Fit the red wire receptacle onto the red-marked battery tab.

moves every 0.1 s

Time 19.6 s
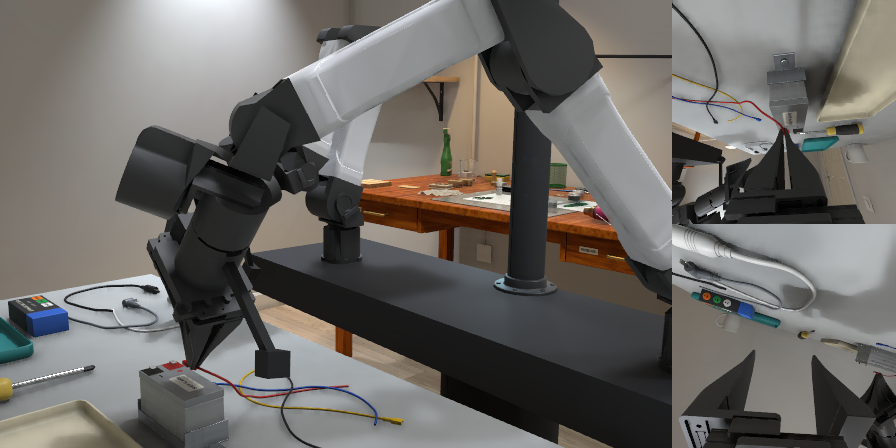C510 R440557493430537439570519432075 L463559415458576550425502434003

L493504507
L495503505
L496503504
hold
hold
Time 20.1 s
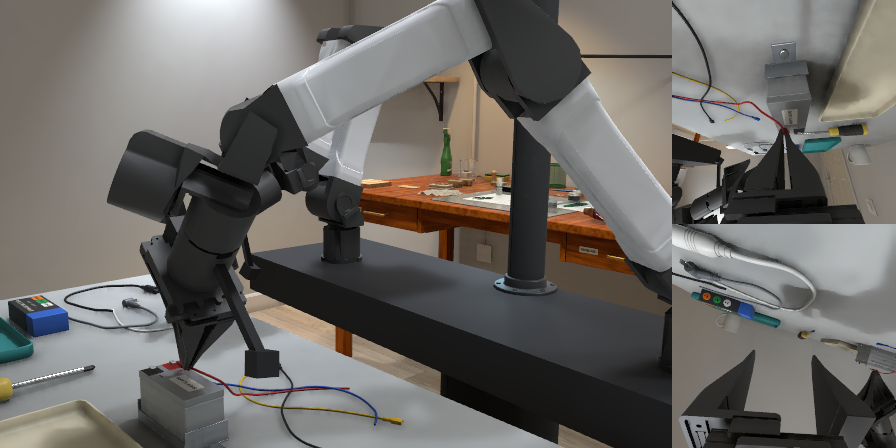C510 R440557493430537439570519432075 L462560418458576550425502434003

hold
hold
L498501501
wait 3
L497502501
L497503503
L497503503
L497503503
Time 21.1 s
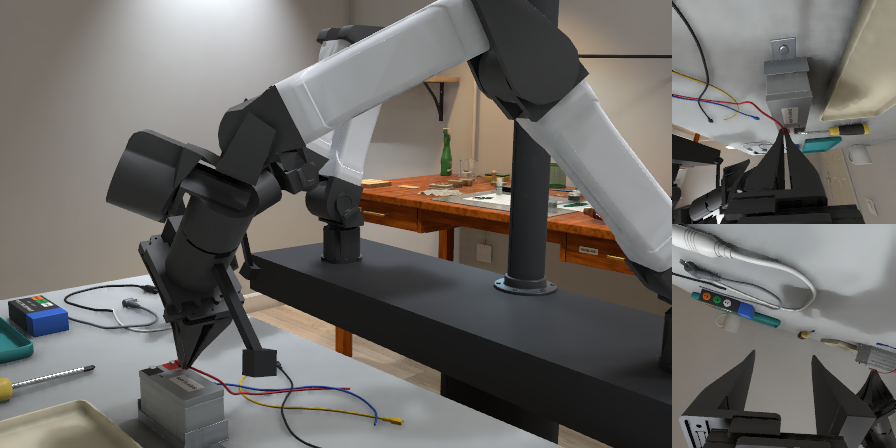C510 R440557493430537439570519432075 L461561418458576550425502434003

L497503503
hold
L498502501
L498502501
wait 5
L497503501
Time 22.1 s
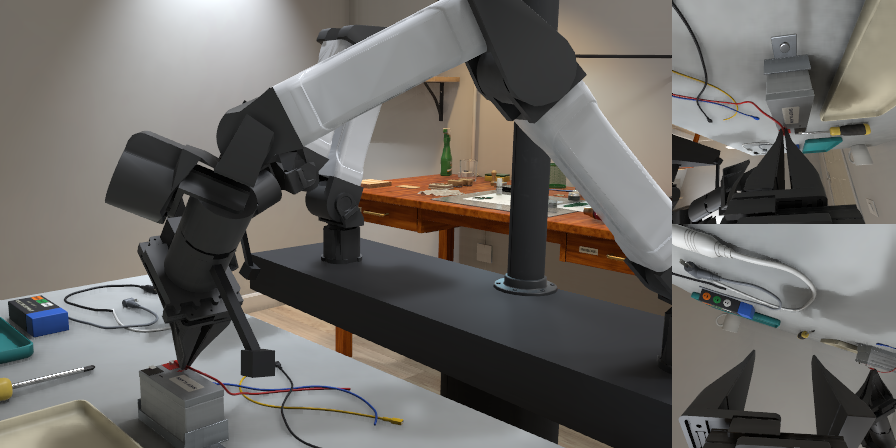C510 R440557493430537439570519432075 L461561419458576550425502434003

L497503502
L497503502
L497502502
L497502501
L497501501500499500500
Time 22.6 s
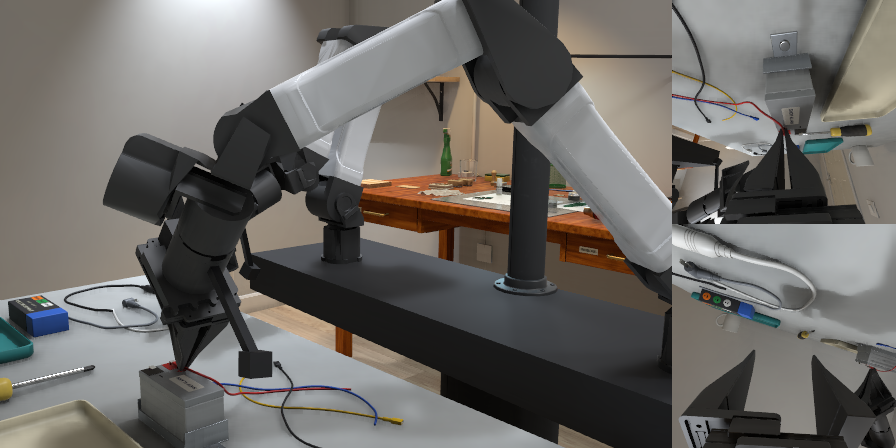C510 R440557493430537439570519432075 L460561420459576550425502434003

L496501502
L495501503
L494501504
L493501504
hold
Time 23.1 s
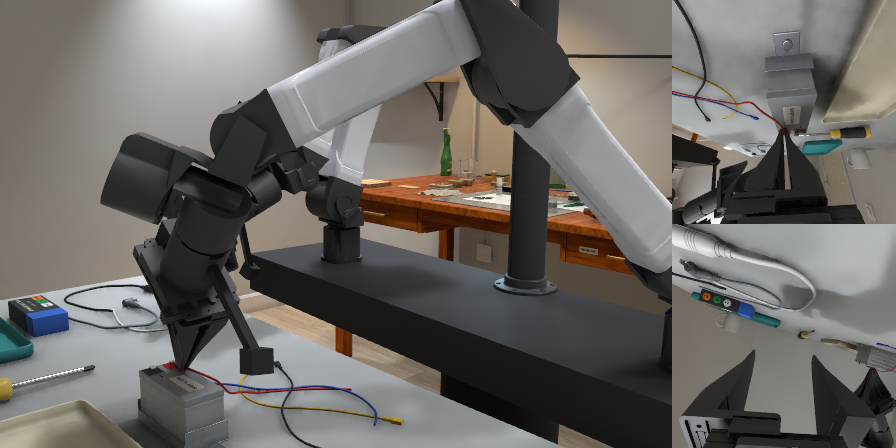C510 R440557493430537439570519432075 L460561420459577549426504433003

L493501504
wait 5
L484494518502505508500
L474487532505509513500
L467480546508513519500
L460470560511517524500
